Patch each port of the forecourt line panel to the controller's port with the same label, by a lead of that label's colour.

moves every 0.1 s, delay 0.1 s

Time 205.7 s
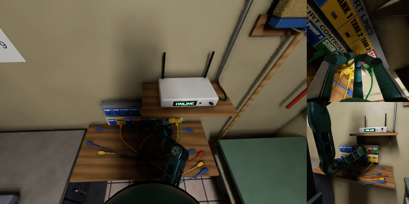C547 R511653364505509600587451500004t500482652i504502652m492505656e497650248

R499501495t500496500i521512499
R500501493i513507500
R501501492i502501500
R501501490i496498501
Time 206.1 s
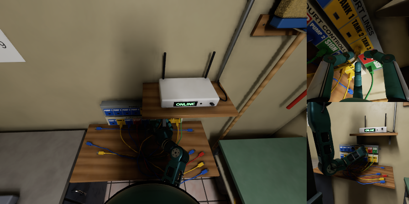C547 R511653361504509599587451501029t500479653i523513652m482510652e496650245

R501500490t500498500i497498501m497501500
R500498491
R496493486499497500500t500498500
R490487474497494500500
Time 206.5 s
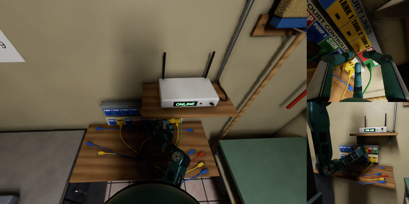C547 R511652357504509599587451501030t500477653i520512653m480511652e495650242

R481486466495490500500
R470489465493487499500
R461494471492484499500
R455498478491483499500
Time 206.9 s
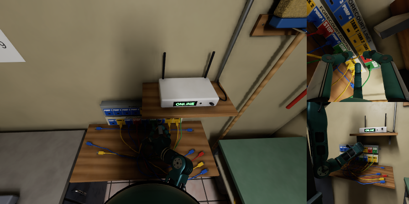C547 R502647344490517598585451518030t500476653i520512653m480512652e492650237

R452502485491483498500
R449505490491484497500
R449508494491484497500
R449510497492484497500
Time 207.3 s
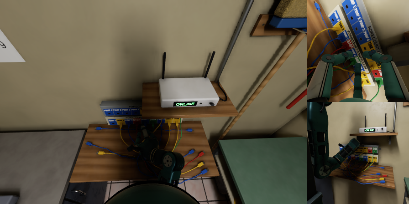C547 R481648338469530590577452542030t500476653i520512653m480512652e492650236

R449512500492485497500
R448513502492485496500
R448515504492484496500
R448517505493484495500
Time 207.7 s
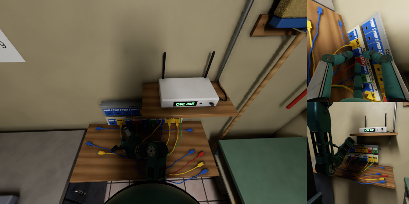C547 R459653338453542578563454563030t500476653i520512653m480512652e495650243

R449519506493484495500
R450520506493484494500
R451522506493484494500
R452525506494484494500
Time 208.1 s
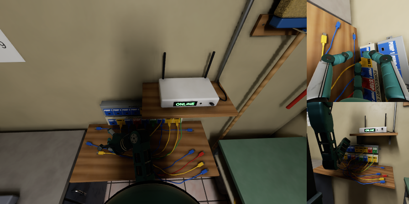C547 R438661340441553561544457579030t500476653i520512653m480512652e493649257

R453528505494484493500
R455529504495483493500
R459531503495484493500
R463533502496486494500
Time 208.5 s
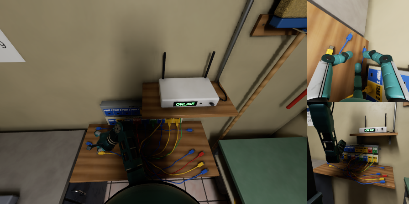C547 R419672342434563542520461590030t500476653i520512653m480512652e485644271

R472528501497489495500
R483519500498493497500
R493510500
hold
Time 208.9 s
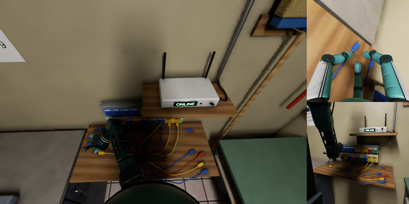C547 R408682342433568530505464593030t500476653i520512653m480512652e477639281

hold
hold
hold
R498502501500501499500
R495503502500503499500
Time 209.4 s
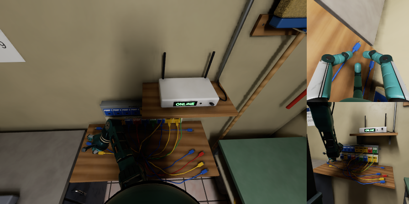C547 R408682342433568530506464593030t500476653i520512653m480512652e476638281

R486505502500508499500
R479508503499512498500
R477511503499513498500
R480512504500511498500
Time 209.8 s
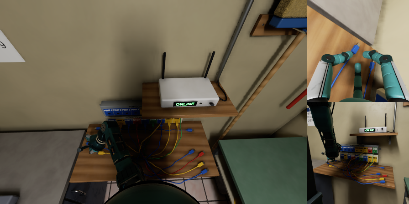C547 R403684343438570536514464592030t500476653i520512653m480512652e474638281

R488513502500507499500
R494511502
R499509501500501500500
R499505501t500503500i497498500m502499500
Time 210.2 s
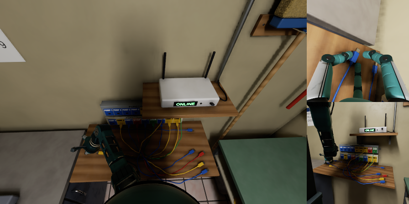C547 R398689344444571543523464590030t500476653i520512653m480512652e471637281

R500504500t500505500i495497500m504497500
R500504500i495497500
R500504501t500504500i495497500m504497500
R500504501t500504501i495497500m505497500
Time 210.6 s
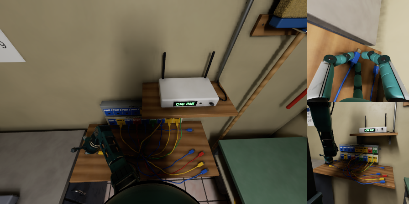C547 R397690344444571543524464590022t500481652i516509653m483510653e470637281

Rt500499501i495497500m500500499
Rt500498500i495497499m500500499
R500504501i494497499
Ri495497500
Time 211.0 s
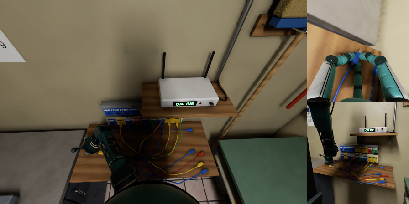C547 R397690345444571543524464590016t500483652i510506653m483510653e470637281

Ri496498500
Rt500501500i499499499m502499499
Rt500504498i494497495m506496497
Rt500505498i493496495m507496497
R500502500t500505498i492496495m507496497
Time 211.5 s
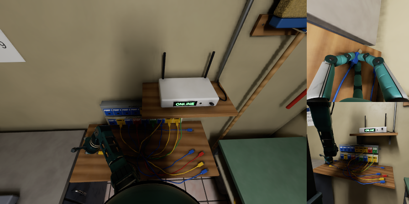C547 R397690345444571543524464590013t500483652i507504652m484509652e470637281

R501500500i493496496m507496497
R501496500t500505498i493496496m507496497
R501492500t500506497m508495496
R500488500i497498499m507496497
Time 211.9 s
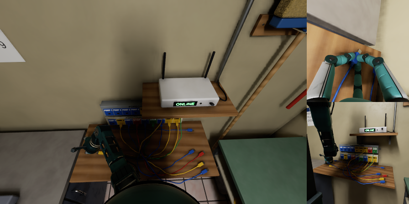C547 R398689344444571543524464590009t500483652i504502650m485509651e470637281

R499485500i498499500
R499486500m507495497
R499490500i499499499m507495496
R500495500
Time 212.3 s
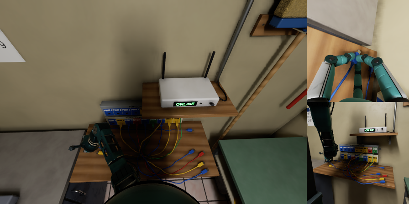C547 R398684344444571543524464590008t500484651i503502650m485508652e470637281

R500498501m507495496
Rm506494496
Rm506494497
Rm506494497
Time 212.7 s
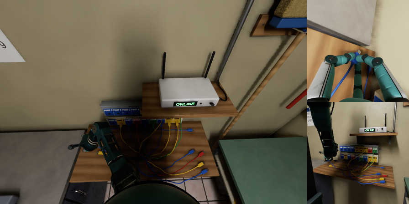C547 R398682345444571543524464590008t500484651i503502650m486508651e470637281

R501500499t500510496i495496497m510491494
R503498497500501500500t500513494i491494494m514489491
R511493495501505501500m514489491
R524486492502511503500i492495495m514488491
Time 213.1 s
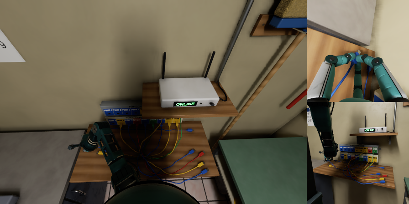C547 R398681344444571543524464590006t500484651i502501649m486508651e471637280

R536482490503515504500i493495495m514488491
R543481491503518505500t499514493i492494494m515487490
R546481493504519505500t499516492i490493493m517486488
R549481495504519505500t499518490i488492491m519485486
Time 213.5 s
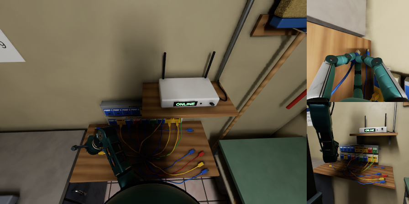C547 R411674341450567555542463583006t500484651i502501649m486508651e480645268

R550482496505519504500t499518490i487492490m520484485
R550482497505519504500t499518490i488492491m520484486
R550482499506519504500t499518490i488492491m519484486
R549482502506519503500t499518490i488492491m519483486
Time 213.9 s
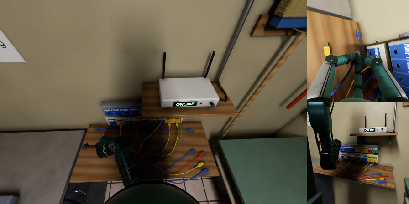C547 R432666339463560571565462566005t500485651i501501649m486508651e490649254

R547482506506519503500t499518489i488492491m519483485
R545482510506519503500t499518489i488492491m519483485
R543484515507518502500t499519489i489492491m519483485
R540485521507518501500t499519490i489492492m519483486
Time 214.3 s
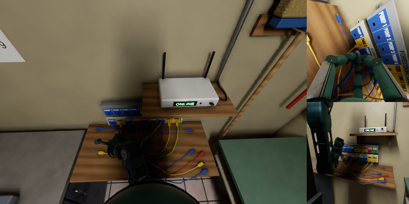C547 R452658341481552583581461543005t500485651i501501649m486508651e495650244

R535487527506517501500t499517491i491494494m517484487
R529489534506516501500t499513493i497497498m513486491
R521493532505512500500t499514493i497497498m513486491
R512497523503507500500t499514493i497497498m513486491
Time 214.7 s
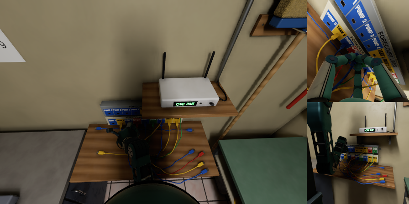C547 R467651352501544590590460519005t500485651i501501649m486508651e494650246

R505500512501503500500t499514493i497497498m513485490
Rt499514492i497497498m513485490
Rt499515492i497497498m513485490
Rt499515492i498497498m513485490
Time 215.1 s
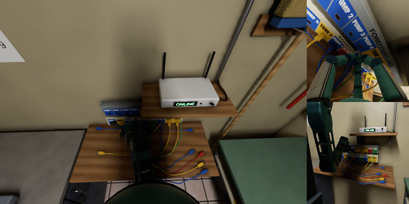C547 R471650358507542590591459512006t500485651i502501650m486508651e494650250

Rt499515492i498497499m513485490
R500502502t499515492i498497499m513485490
R499502505499501499500t499515492i498497499m513484490
R499501509499503499500t499515492i498497499m513484490
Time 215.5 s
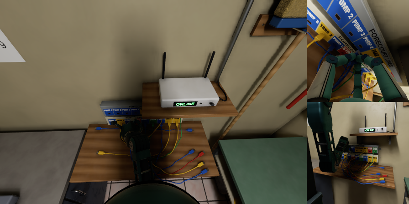C547 R471650358507542590591459512006t500485651i502501650m486508651e494650250

R499501513498503499500t499515492i498498499m513484490
R499502514498503499500t499515492i499498499m513484490
R499502513498502499500t499515492i499498499m513484490
R499501510t499515492i499498499m513484490
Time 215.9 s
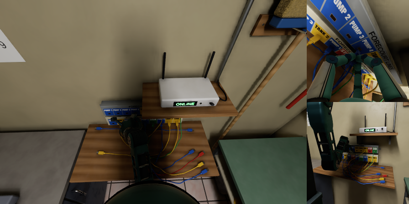C547 R471651363511544589590458509006t500485651i502501650m486508651e492649256

R500500507t499515491i499498499m514484489
R500501506t499516491i497497498m515483488
Rt499518490i494495496m517482487
Rt499519489i492494495m519481485
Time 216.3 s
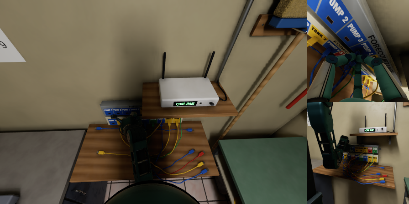C547 R471650366512545589590458509006t500485651i502501650m486508651e492648260

Rt499520488i491493494m520481484
Rt499519489i492493494m520480484
R501502504t499518489i492494494m519480484
R501502506t499518489i492494494m519481484
R501502508t499518490i492494495m519481485
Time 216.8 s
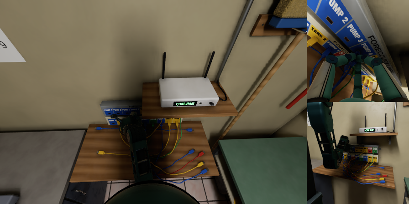C547 R470650366512545589590458509005t500485651i502501650m486508651e492648260

R501501509t499518490i493494495m518481486
R501501509t499519490i493494495m518481486
R501501509t499519490i493494496m518481486
R501501510t499519490i494494496m518481486
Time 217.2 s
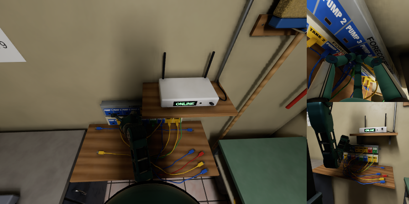C547 R470650368512545588590458509005t500485651i502501650m487508650e491648262

Rt499519490i494495496m518481486
Rt499519490i495495496m518480486
Rt499519489i495495496m517480485
Rt499519489i495495496m517480485
R501503506t499510495i497498498m510491494
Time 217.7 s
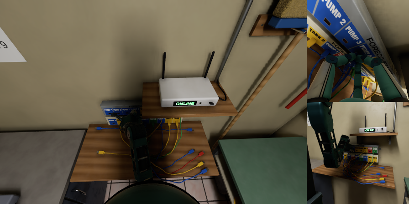C547 R470650368512545588590458509005t500485651i501501649m487508650e491648263

R501503502t500500501i500500501m500500501
R501502499t500499500i501500500
R501502499t500499500i501501500m499500500
R501504496504499499500t500499499i502501500m499501499
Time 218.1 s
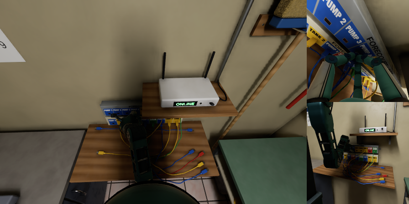C547 R471650367512545589590458509008t500483652i502501650m485509652e492648260

R501508490511497498500t500498499i503502500m498501499
R500511485516496498500t500497499i503502500m497502499
R500511482517495498500m498501500
R500510484518495497500t500501502i503502502m500500502
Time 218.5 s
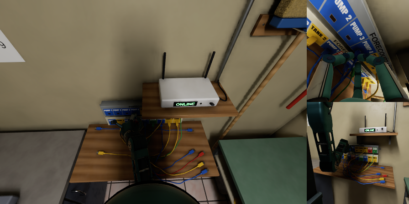C547 R470652363509530595589454506016t500480651i508504651m483510650e493649251

R501509489518495497500t500501502m500500502
R501507494514497498500t500502501m502499501
R501504497507499499500t500504500m503498500
Rt500505500m504498500
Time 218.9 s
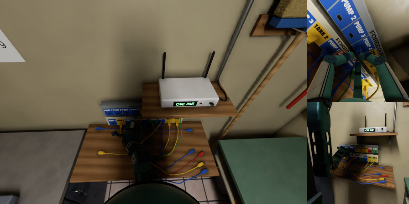C547 R471654359505509599587450500017t500481652i510506653m483510652e496650238

Rt500504500m504498500
Rt500504500m504498500
Rt500504500m504498500
Rt500504500m504498500
